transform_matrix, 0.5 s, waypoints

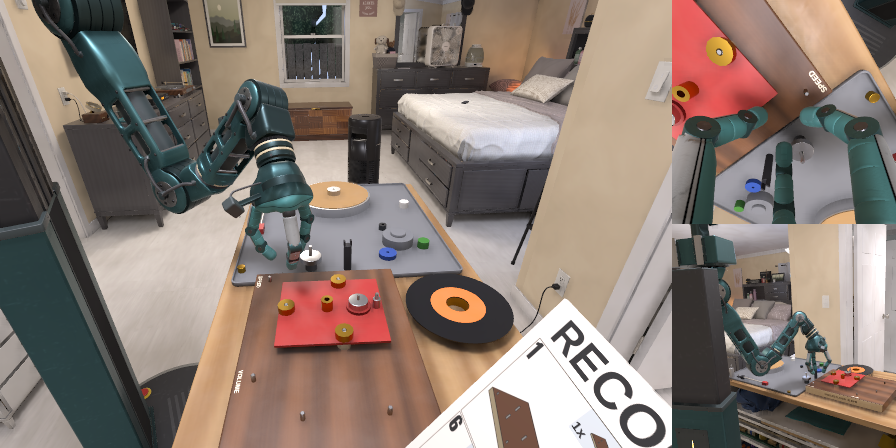R 288 -350 101, 1 -1 -100, 12 99 -1, 38, tips 0 -27 153, 23 13 152, -24 14 152. Base. Camera 115 -830 423, 43 77 -47, 87 -49 -1
matrix: -0.993 0.118 0.009 0.288 0.118 0.993 -0.009 -0.350 -0.010 -0.008 -1.000 0.101; gripper: 0.038; thumb: 0.000 -0.027 0.153; index: 0.023 0.013 0.152; middle: -0.024 0.014 0.152
base: 0.000 0.000 0.000

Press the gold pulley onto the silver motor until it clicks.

matrix: -1.000 0.029 -0.002 0.238 0.029 1.000 -0.001 -0.238 0.002 -0.001 -1.000 0.060; index: 0.023 0.014 0.152; middle: -0.023 0.013 0.153
